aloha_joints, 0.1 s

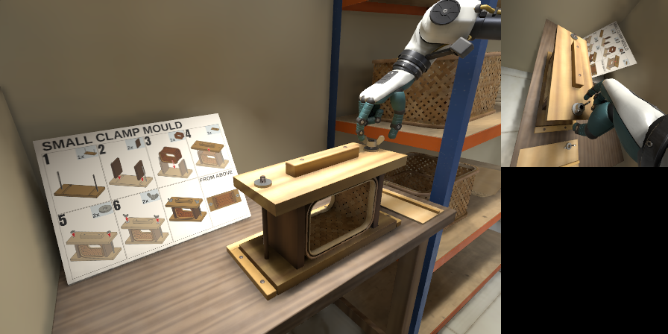R joints 10 62 89 83 -69 -36, 452 -495 221, 0 0 -100, 83 55 0, 37, tips 15 12 124, 15 84 125, 7 44 70, -10 42 61, -22 40 55. Torso joints 436. Base. Camera 415 145 379, 47 -81 -36, -87 -48 -6
[0.182, 1.082, 1.560, 1.448, -1.208, -0.630, 0.38, 0.015, 0.012, 0.124, 0.015, 0.084, 0.125, 0.007, 0.044, 0.070, -0.010, 0.042, 0.061, -0.022, 0.040, 0.055, 0.436, 0.000, 0.000, 0.000]

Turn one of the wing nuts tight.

[0.193, 1.088, 1.540, 1.459, -1.215, -0.648, 0.40, 0.015, 0.010, 0.124, 0.015, 0.083, 0.125, 0.006, 0.044, 0.073, -0.010, 0.040, 0.064, -0.022, 0.040, 0.057, 0.436, 0.000, 0.000, 0.000]
